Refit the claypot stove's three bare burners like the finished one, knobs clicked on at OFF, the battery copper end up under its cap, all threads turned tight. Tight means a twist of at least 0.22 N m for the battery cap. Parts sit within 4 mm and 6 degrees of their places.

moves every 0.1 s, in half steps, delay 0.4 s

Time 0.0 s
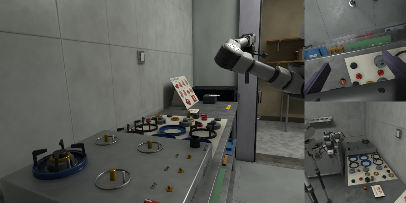C510 R636532524501600499456500410110e581495456

hold
R500494500
R500480500e500482500
R500464500e500464500
R500454500e500454500
R500450500e502454500
R500456500e500458500
R500462500e500460500
R500472500e498464500
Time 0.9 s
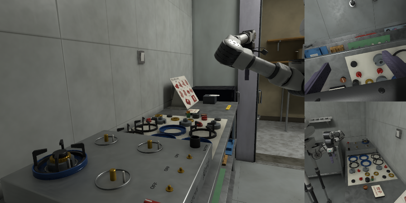C510 R636526524501600499456500410110e581491456

R500486500e498480500
hold
hold
hold
hold
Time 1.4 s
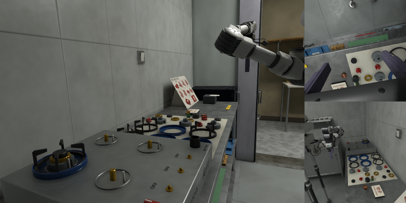C510 R636516524501600499456500410110e581480456

B501500500
B507497500
B519491500
B533485500
B544480500
B551476500
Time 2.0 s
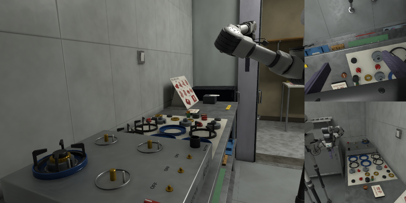C510 R636516524501600499456500410110e581480456

B554475500
B552476499
B547478499
B538482500
B526488500
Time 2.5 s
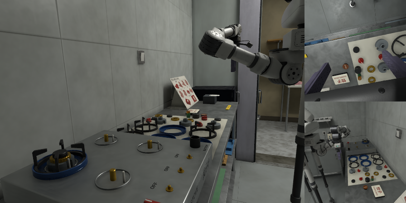C510 R621516542501600499456500410110e569480472

B513494500
hold
hold
hold
hold
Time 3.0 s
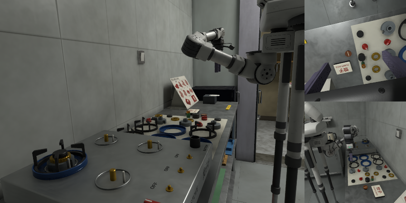C510 R607516561501600499456500410110e552480493

hold
hold
R488508495500500502460
R472520488500500502460
R449536477500500500460
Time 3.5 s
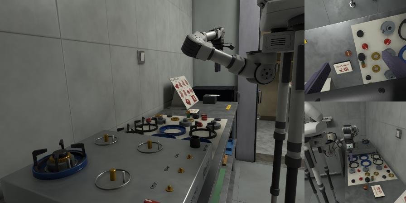C510 R607516560501600499456500410110e552480492

R431548469e483548430
R423554463500500500460e496530408
R421556464500500502460e501530409
R421556464500500502460e507524412
R421556464500500500465e514520414
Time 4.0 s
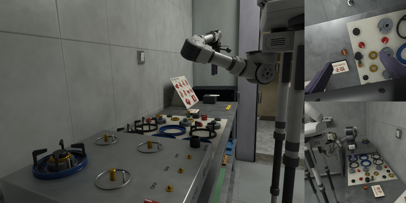C510 R600522557500600500455500410092e550484487

R421556462e515530424
R421556462e513542433
R421556464e512546439
R421556464e513546452
R421556464
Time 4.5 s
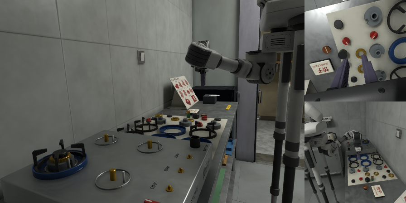C510 R579537546501600500455500410021e551492463

R421556462
R421556462
R421556464
R424554465
R426550467
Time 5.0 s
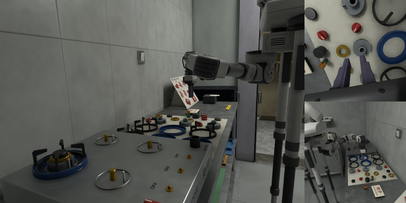C510 R557553536501600500455501411021e555505447

R444540474
R463526484499500502500
R482512492
hold
hold
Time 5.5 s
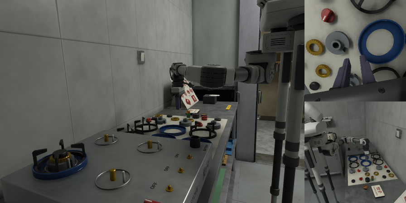C510 R537567526501600500455501411021e559515439

hold
hold
R503514503
R505530505
R506544507
R503552505
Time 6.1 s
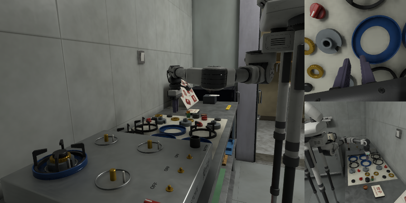C510 R534570524500600500455500411021e560516438

R503562503
R502568501
R500560502
R500546500500500500479
R500528500
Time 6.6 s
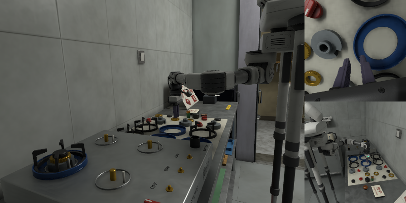C510 R535580526500600500455500411021e559520439

R500514500e502514500
hold
hold
hold
hold
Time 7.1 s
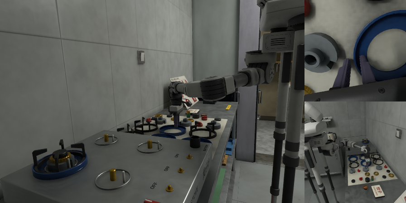C510 R536593526500600500455500411018e560526439

hold
R500498498
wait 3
R500482500
R500460500
R500432500
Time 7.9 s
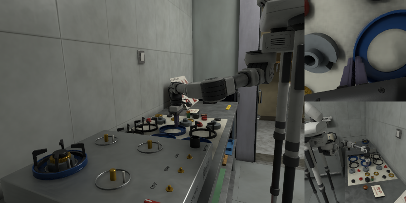C510 R535593526500600500455500411004e560528439

R501408498
R494400483500494500500
R483406463500488500500e517458475
R471424439500482500500e526472465
R463442425500478500500e533476459
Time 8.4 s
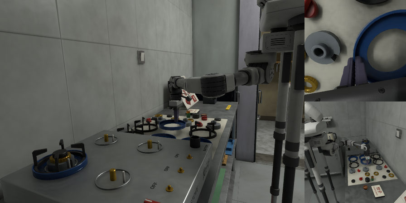C510 R535582526500600500455500411004e560523439

R456458414500474500500
R454470410500474500500
R453478407498472500500
R452484405498472500500
R452488405498472500500
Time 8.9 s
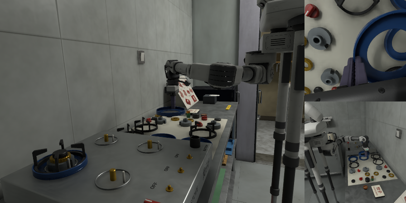C510 R528561512500600501469501405004e565513431

R452492405500472500500
R452496405500470500500
R452500405498470500500
R452502405498472500500
R452502405498472500500
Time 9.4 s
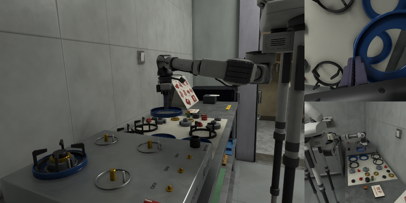C510 R516557486500600500495500400004e576510421

R453504407498470500500
R453506407498470500500
R452506405500472502500
R452506405500472502500
R453508408498472500500
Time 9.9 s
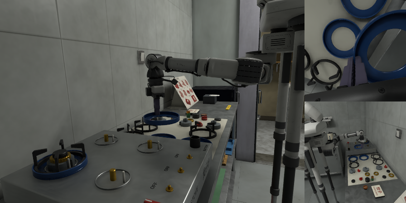C510 R503557460500600500522500403004e581510416

R454508414498474500500
R466504434498480500500
R477500456498486500500
R489498480
hold
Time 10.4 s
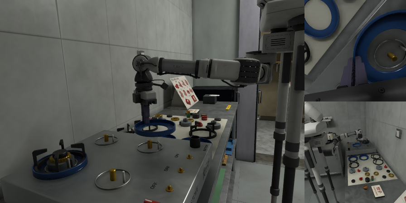C510 R491559434500600501547501412004e580510417

hold
hold
R500500500
hold
R500502500
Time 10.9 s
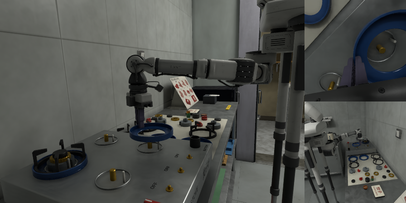C510 R487560426500600500555500416004e577510420

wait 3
R495508503
R491518504
R491528504
R495532503
R498530500
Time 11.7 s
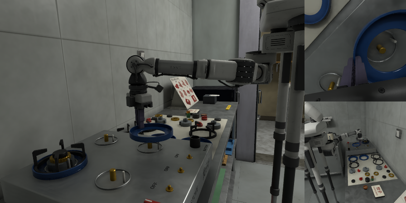C510 R487560426500600500555500416004e577510420

R498526500
R500526500
R500524500
R500518498
R500510498
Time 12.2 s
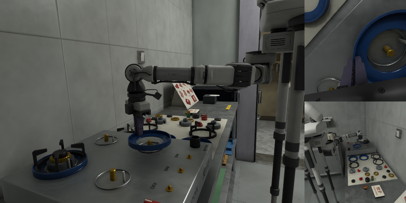C510 R485568427500600500555500416004e575514421

hold
hold
hold
R500500500500498500517
hold
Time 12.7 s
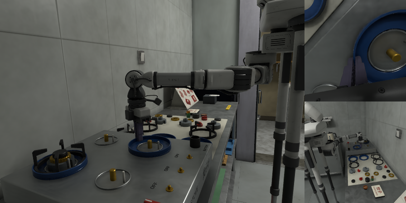C510 R485573427500600500555500416004e575516421

hold
hold
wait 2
R500490502
R502472501
R509450510500500500524
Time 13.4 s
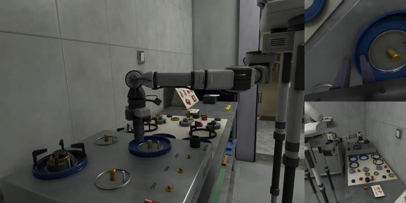C510 R485573427500600500555500417021e575516421

R519430528e510472491
R532432554e514474488
R545456575e524486482
R554484588
R558500593
R558514595
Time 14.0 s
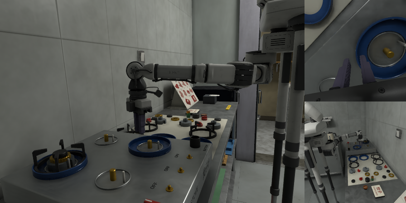C510 R487563430500600500555500417028e577512420

R558520595
R558524593501498498500
R557526591
R556526593
R556528593500500500500
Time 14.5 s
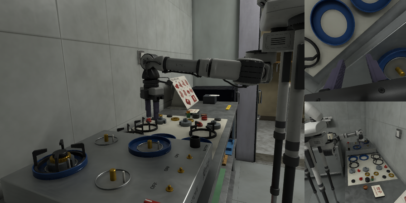C510 R500558453499600500555500417045e582511415

R555528592
R555528592
R555528592502498500500
R555528592e467518526
R557526591
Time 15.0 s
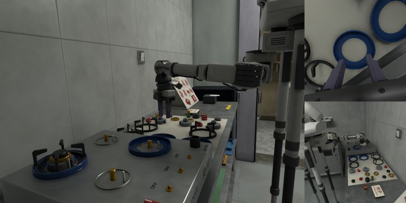C510 R515565478500600500556500417045e581514416

R557524591
R555520592
R556520593e451516559
R556516593500498500500e451516561
R557512591
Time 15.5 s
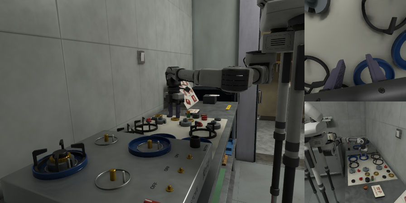C510 R530572503500600500557500418045e572517423

R548508579
R535506557502500500500
R521500534
hold
hold
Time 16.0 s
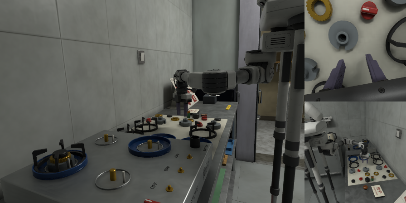C510 R545576528500600499558500418045e559520439

hold
hold
R500520500500508500500
R502538500500512500500
R500548498500510500500
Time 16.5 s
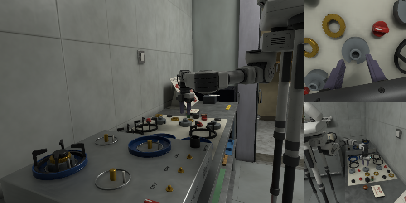C510 R550577536500600500558500418045e555520446

R500548498500504500460
R500532500500500500460
R500514500500500500460
R500504500
R500502500
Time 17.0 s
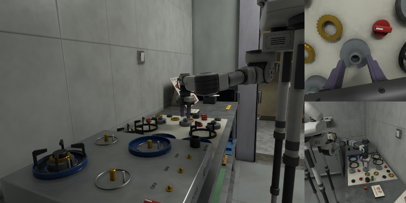C510 R550584536500600500553500415045e555523446

R500500500500500500469
hold
hold
hold
hold
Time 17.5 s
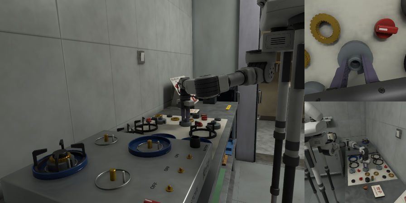C510 R551588536500600500552500415028e555525446

R500482498500498500500
R496462493500494500500e502486491
R488444474500482500500e511480477
R480436453500472500500
R476444442500466500500
R475462438500462500500
R473474441500460500500
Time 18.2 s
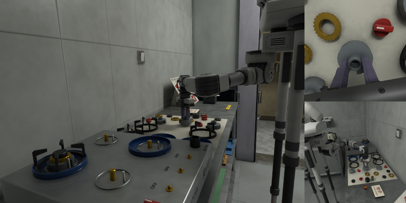C510 R550583535500600500555500417028e556523445

R473478441500462500500
R475482438500462500500
R475484438500462500500
R473486441500462500500
R473486441500462500500e533502467
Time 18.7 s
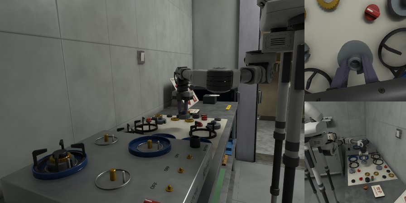C510 R543572519500600500580500440028e564518433

R473488441500462500500e534502469
R473488441500462500500
R475488438500462500500
R475488438500464500500
R473490441498464500500
